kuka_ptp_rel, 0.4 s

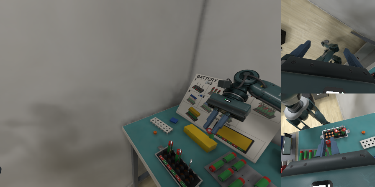R joints 86 36 -69 73 -52 108 -85, 455 -144 180, -49 50 -71, 71 71 0, 17. L joints 82 135 -66 135 -73 99 -118, 141 469 141, 0 0 -100, 87 -50 0, 110. Torso joints 284. Base. Head 14 25. Camera 119 22 445, 88 22 -42, 24 -97 0

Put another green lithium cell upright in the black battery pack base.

R: PTP_REL {A1 -5.95, A2 0.49, A3 0.81, A4 0.84, A5 11.99, A6 -3.39, A7 0.82}
R: GRIP(8.8)
L: PTP_REL {A1 0.01, A2 0.02, A3 -0.07, A4 0.02, A5 -0.05, A6 -0.04, A7 -0.01}
